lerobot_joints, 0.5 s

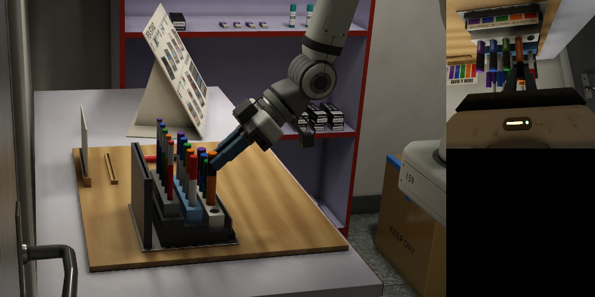R joints 11 25 141 -13 -34 4, 548 -64 152, 74 -1 -67, 2 100 0, 15. Torso joints 554. Base. Camera 865 1089 630, -26 -90 -36, -97 26 4
{"j1.pos": 10.7, "j2.pos": 24.9, "j3.pos": 141.2, "j4.pos": -12.8, "j5.pos": -34.4, "j6.pos": 4.1, "grip.pos": 14, "t1.pos": 554.5, "forward.pos": 0.0, "left.pos": 0.0, "turn_left.pos": 0.0}

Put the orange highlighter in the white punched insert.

{"j1.pos": 10.8, "j2.pos": 29.6, "j3.pos": 141.1, "j4.pos": -11.6, "j5.pos": -38.8, "j6.pos": 2.4, "grip.pos": 28, "t1.pos": 554.5, "forward.pos": -0.2, "left.pos": 0.0, "turn_left.pos": 0.0}
